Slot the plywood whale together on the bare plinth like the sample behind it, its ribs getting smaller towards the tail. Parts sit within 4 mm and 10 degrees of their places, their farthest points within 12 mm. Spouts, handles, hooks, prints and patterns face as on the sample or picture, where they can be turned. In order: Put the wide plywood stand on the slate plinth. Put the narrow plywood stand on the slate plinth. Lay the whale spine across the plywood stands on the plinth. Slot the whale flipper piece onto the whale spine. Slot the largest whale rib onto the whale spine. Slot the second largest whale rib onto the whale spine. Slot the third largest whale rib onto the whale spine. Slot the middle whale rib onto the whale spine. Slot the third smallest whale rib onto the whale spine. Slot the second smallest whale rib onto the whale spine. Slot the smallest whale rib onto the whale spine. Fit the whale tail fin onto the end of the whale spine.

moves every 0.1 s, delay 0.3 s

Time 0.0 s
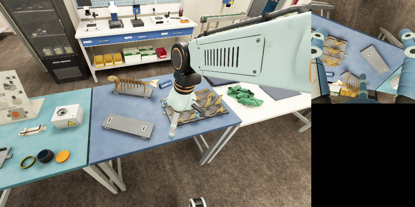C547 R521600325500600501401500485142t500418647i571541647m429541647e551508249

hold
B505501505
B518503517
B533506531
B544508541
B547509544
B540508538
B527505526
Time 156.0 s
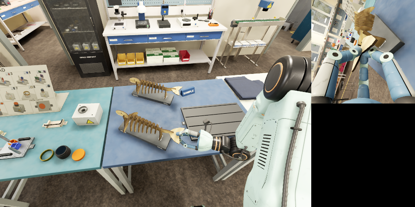C547 R527640329407517532515598492000t500490645i503503645m498503643e578543307

R496503502503500505500
R495503503503500506500
R494503503503500506500
R493502503
R493501503
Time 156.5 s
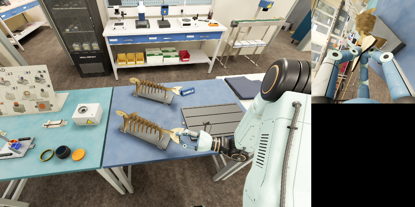C547 R526640330406512532510599495000t500490645i503503644m498503643e579546309

hold
hold
hold
R498501499t500525484i472482473m526483475
R500501498t500523485i474483475m524484477
R501500498t500522486i475484477m523485479
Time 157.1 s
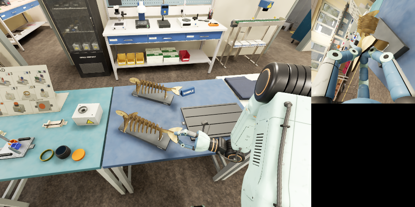C547 R524641330406507532506600497000t500490645i503503644m498503643e578550312

R502500497t500521487i476485479m522485481
Ri477485480m521486482
Rt500520488i478485480m520486482
hold
Ri478486481m519486483
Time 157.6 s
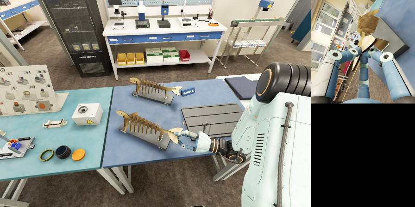C547 R525641329406507532506600496000t500489646i503504645m498504644e579550312

Rt500515492i483489487m515489488
Rt500505497i494496496m505496496
Rt500499500i501500500m499500500
Rt500497500i503502500m497501500
Rt500496500i504502500m496502500
Rt500483500i515509500m484508501
Rt500485500i515508500m483508501
Rt500491501i513507501m485507502
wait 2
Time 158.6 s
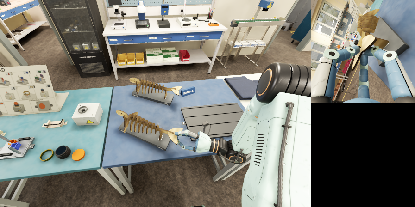C547 R525641329406507532506600496021t500476646i514509646m488509645e580550312

Ri502500500
hold
Rm499500500
R502500499
R506500498
R512499496
R517497494
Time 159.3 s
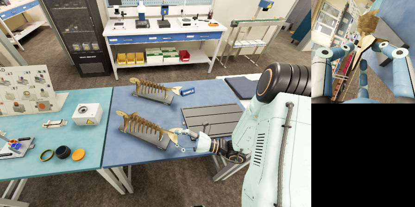C547 R525641329406507532506600496040t500472647i524514646m476514646e580550312

R522493492
R524488491
R518479493
R511472496
R506474498
